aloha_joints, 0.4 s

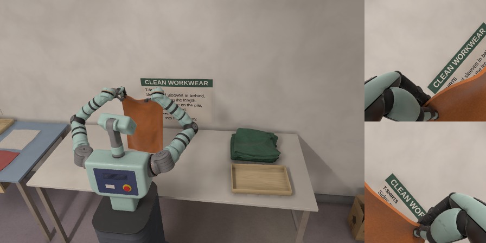R joints 87 43 -22 108 87 -128 90, 527 -116 562, 50 7 -86, 86 12 50, 0, tips 15 36 104, 18 43 106, 3 38 105. L joints 92 53 -33 108 89 -115 91, 528 125 561, 50 -7 -87, -86 12 -50, 0, tips 13 -31 105, 18 -43 106, 3 -41 106. Torso joints 292. Base. Camera -1069 -582 1449, 82 17 -55, 16 -99 -6
[1.614, 0.930, -0.577, 1.887, 1.546, -2.009, 1.584, 0.00, 0.013, -0.031, 0.105, 0.018, -0.043, 0.106, 0.003, -0.041, 0.106, 1.522, 0.743, -0.376, 1.879, 1.517, -2.238, 1.575, 0.00, 0.015, 0.036, 0.104, 0.018, 0.043, 0.106, 0.003, 0.038, 0.105, 0.292, 0.000, 0.000, 0.000]

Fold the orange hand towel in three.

[1.614, 0.930, -0.576, 1.887, 1.547, -2.009, 1.583, 0.00, 0.020, -0.075, 0.077, 0.013, -0.014, 0.088, 0.004, -0.026, 0.096, 1.522, 0.743, -0.376, 1.879, 1.517, -2.240, 1.578, 0.00, 0.019, 0.075, 0.078, 0.014, 0.014, 0.088, 0.004, 0.026, 0.096, 0.293, 0.000, 0.000, 0.000]
